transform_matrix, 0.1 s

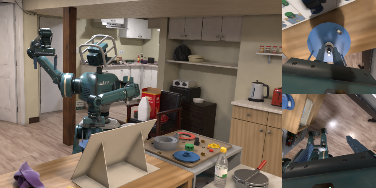R 297 -292 467, 0 0 -100, 0 -100 0, 110. L 589 61 127, 0 0 -100, 26 -97 1, 25. Base. Camera 2045 297 652, -98 1 -18, 0 100 5
right matrix: 1.000 0.000 0.000 0.297 0.000 -1.000 0.000 -0.292 0.000 0.000 -1.000 0.467; gripper: 0.110
left matrix: 0.965 0.261 0.003 0.589 0.261 -0.965 -0.005 0.061 0.002 0.006 -1.000 0.127; gripper: 0.025
base: 0.000 0.000 0.000

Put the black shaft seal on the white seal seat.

left matrix: 0.965 0.261 0.004 0.589 0.261 -0.965 -0.005 0.061 0.003 0.006 -1.000 0.122; gripper: 0.018
